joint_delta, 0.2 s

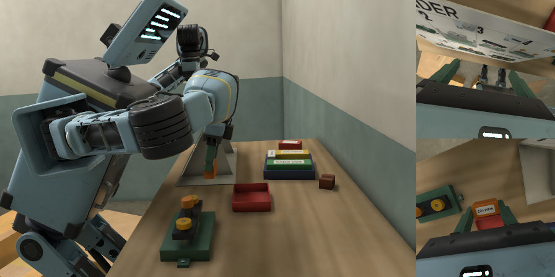R joints 128 38 -86 114 -67 97 -97, 397 -137 978, -23 2 -97, 8 100 0, 54. L joints 150 44 -76 124 129 -104 88, 324 170 1123, 0 0 -100, 0 -100 0, 110. Torso joints 370. Base. Camera 493 -1008 1261, -11 97 -24, 99 9 -8

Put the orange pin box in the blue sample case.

R511465479399493477575490 L502500501499501499500500 T499 B500500500
